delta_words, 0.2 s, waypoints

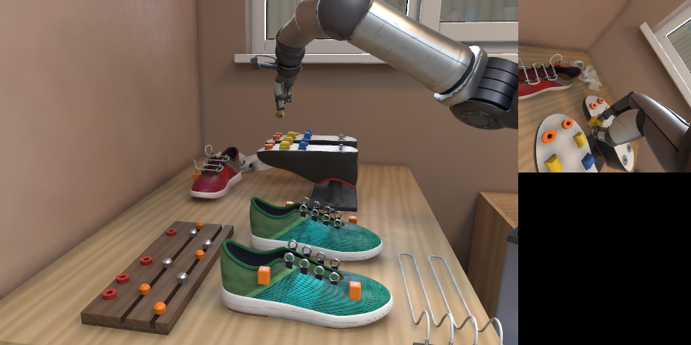R 55 146 1118, 0 100 -1, -6 1 100, 3, tips 13 28 104, 13 48 105, 5 38 53, -8 36 47. Base. Camera 382, 0 27 96, 100 0 0

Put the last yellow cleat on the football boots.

R right 30 down 12 away 76 tipaway 1 cw 10 close 3t501511496i502488495m500499501r500500500 B500500500
